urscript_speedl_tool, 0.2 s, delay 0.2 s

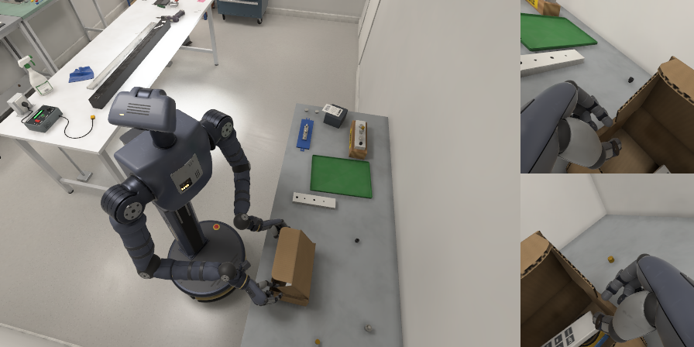R 78 1169 277, 82 50 26, 30 0 -95, 9, tips 15 30 124, 15 63 126, 6 44 73, -10 41 65, -21 39 60. L 128 1168 496, 64 50 -58, -68 0 -74, 8, tips 15 -31 124, 15 -64 125, 7 -43 74, -10 -41 65, -21 -39 58. Base. Camera 2126, 0 81 59, 100 -1 0

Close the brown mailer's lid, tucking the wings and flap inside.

speedl(in_tool([-0.014, -0.011, -0.025, 0.00, 0.00, 0.00]), a=5) # right
rq_move(233) # right
set_thumb([0.000, 0.000, 0.000]) # right
set_index([0.000, 0.000, 0.000]) # right
set_middle([0.000, 0.000, 0.000]) # right
set_ring([0.000, 0.000, 0.000]) # right
set_little([0.000, 0.000, 0.000]) # right
speedl(in_tool([-0.019, 0.007, -0.030, 0.00, 0.00, 0.00]), a=5) # left
rq_move(234) # left
set_thumb([0.000, 0.000, 0.000]) # left
set_index([0.000, 0.000, 0.000]) # left
set_middle([0.000, 0.000, 0.000]) # left
set_ring([0.000, 0.000, 0.000]) # left
set_little([0.000, 0.000, 0.000]) # left
set_base([0.000, 0.000, 0.00])
